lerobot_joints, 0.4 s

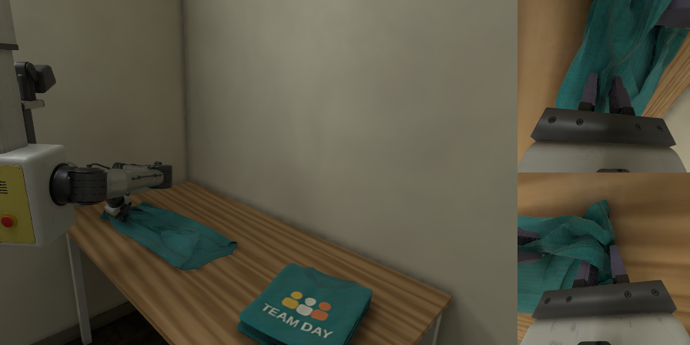R joints 78 20 -91 76 101 -90 -87, 537 -70 35, -36 10 -93, 59 79 -15, 22. L joints 85 -7 -107 97 54 -85 -5, 436 -146 37, 49 1 -87, 79 -43 44, 22. Torso joints 213. Base. Camera -953 -799 690, 96 4 -29, 5 -100 3
{"right_j1.pos": 77.7, "right_j2.pos": 20.5, "right_j3.pos": -90.6, "right_j4.pos": 75.8, "right_j5.pos": 100.5, "right_j6.pos": -89.9, "right_j7.pos": -86.9, "right_grip.pos": 23, "left_j1.pos": 84.5, "left_j2.pos": -6.6, "left_j3.pos": -106.7, "left_j4.pos": 97.3, "left_j5.pos": 54.4, "left_j6.pos": -85.0, "left_j7.pos": -4.6, "left_grip.pos": 23, "t1.pos": 213.1, "forward.pos": 0.0, "left.pos": 0.0, "turn_left.pos": 0.0}

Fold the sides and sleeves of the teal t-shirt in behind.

{"right_j1.pos": 78.1, "right_j2.pos": 20.8, "right_j3.pos": -90.3, "right_j4.pos": 76.4, "right_j5.pos": 100.4, "right_j6.pos": -90.1, "right_j7.pos": -86.7, "right_grip.pos": 23, "left_j1.pos": 84.8, "left_j2.pos": -6.3, "left_j3.pos": -106.2, "left_j4.pos": 97.8, "left_j5.pos": 55.1, "left_j6.pos": -85.2, "left_j7.pos": -4.8, "left_grip.pos": 23, "t1.pos": 213.2, "forward.pos": 0.0, "left.pos": 0.0, "turn_left.pos": 0.0}
